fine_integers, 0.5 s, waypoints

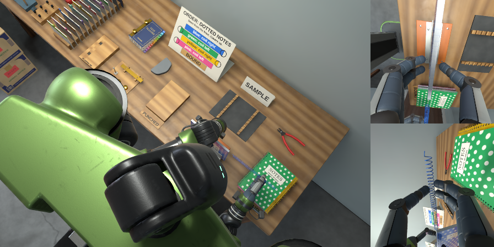R 370 -131 169, 97 0 -24, -24 -4 -97, 8, tips 0 -13 145, 12 11 146, -12 11 146. L 380 113 151, 0 0 -100, 100 -2 0, 27, tips 0 22 145, 12 -22 147, -12 -21 146. Base. Camera 33 -53 1336, 26 23 -94, 65 -76 -1
36972,-13113,16921,-14200,13646,-11040,761,0,-1341,14482,1152,1128,14563,-1151,1132,14590,37957,11280,15121,-22419,-21986,-46,2692,0,2245,14490,1151,-2168,14652,-1151,-2146,14616,0,0,0

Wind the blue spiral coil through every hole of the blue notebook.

36970,-13116,16921,-14203,13647,-11041,0,0,-741,14182,1151,531,14371,-1151,426,14359,37597,1644,16536,-22400,-22313,195,2753,0,2300,14575,1151,-2147,14647,-1151,-2166,14611,-10,5,-1
